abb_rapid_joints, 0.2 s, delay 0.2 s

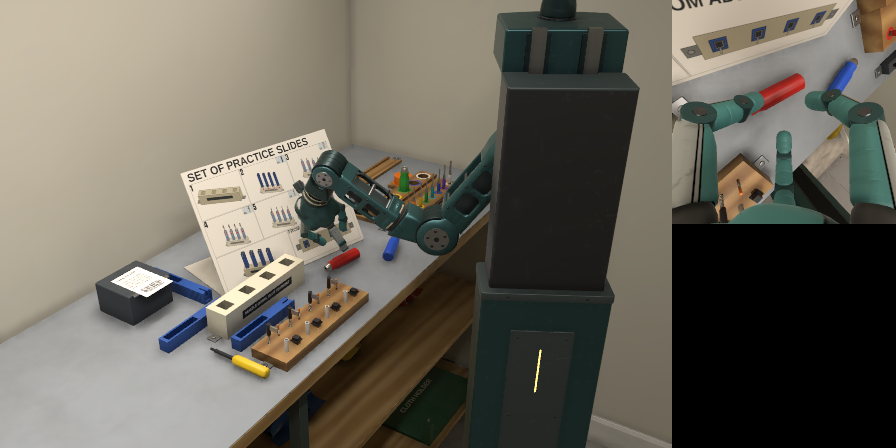R joints -85 27 99 -19 -99 157, 218 417 85, 43 -29 -86, -4 -95 30, 49, tips 0 -32 152, 29 17 153, -28 16 153. Torso joints 691. Base. Camera -1316 272 922, 88 8 -46, 8 -100 -2
MoveAbsJ [-85.0,26.9,99.4,-18.9,-99.3,157.1], vmax, fine, tool0;
g_MoveTo 49.0;
Set_thumb [0.0,-32.4,152.4];
Set_index [28.7,16.6,152.7];
Set_middle [-28.5,16.4,152.9];
Set_torso [691.2];
Set_base [0.0,0.0,0.0];

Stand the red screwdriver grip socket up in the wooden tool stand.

MoveAbsJ [-86.7,25.5,98.5,-22.9,-95.8,159.2], vmax, fine, tool0;
Set_thumb [0.0,-32.5,152.4];
Set_index [28.6,16.6,152.8];
Set_middle [-28.6,16.1,153.0];
